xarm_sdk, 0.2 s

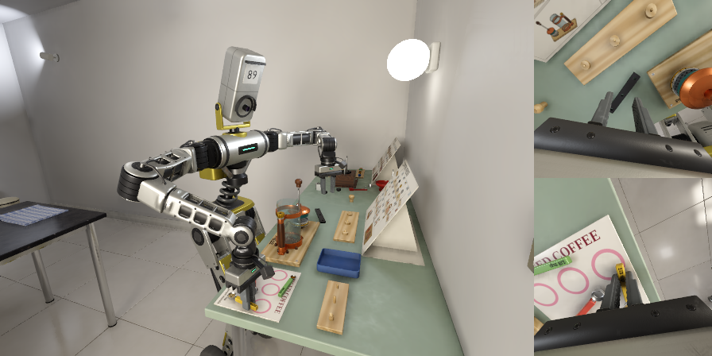R 404 -368 817, 0 0 -100, 4 -100 0, 11. L 341 259 942, 0 0 -100, -55 -83 0, 35. Base. Camera 819 -798 1314, -59 76 -26, 80 60 -5
right.set_servo_cartesian([404.3, -368.3, 816.8, -179.8, 0.2, 2.3])
right.set_gripper_position(88)
left.set_servo_cartesian([341.1, 259.2, 942.1, -179.8, 0.2, -33.5])
left.set_gripper_position(269)
base.move(0.0, 0.0, 0.0)

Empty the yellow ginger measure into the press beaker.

right.set_servo_cartesian([404.3, -368.3, 843.8, -179.8, 0.2, 2.3])
right.set_gripper_position(68)
left.set_servo_cartesian([341.4, 259.3, 942.0, -179.8, 0.2, -33.5])
base.move(0.0, 0.1, 0.0)
